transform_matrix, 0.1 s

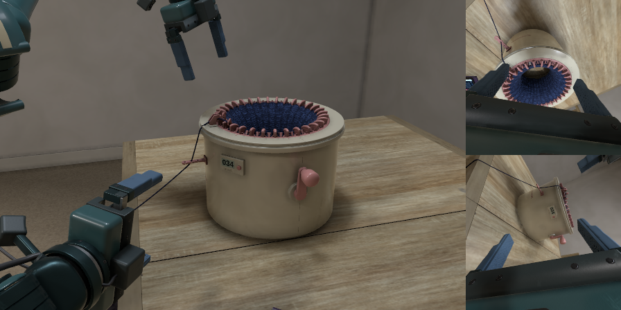R 317 239 165, -22 96 -15, 13 19 97, 110. L 189 570 302, 16 20 -97, -1 98 20, 110. Camera 643 -69 448, -48 78 -40, 85 52 -2
right matrix: -0.966 0.129 -0.223 0.317 -0.198 0.187 0.962 0.239 0.166 0.974 -0.155 0.165; gripper: 0.110
left matrix: -0.987 -0.011 0.161 0.189 0.022 0.980 0.199 0.570 -0.160 0.200 -0.967 0.302; gripper: 0.110

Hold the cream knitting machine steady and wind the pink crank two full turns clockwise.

done
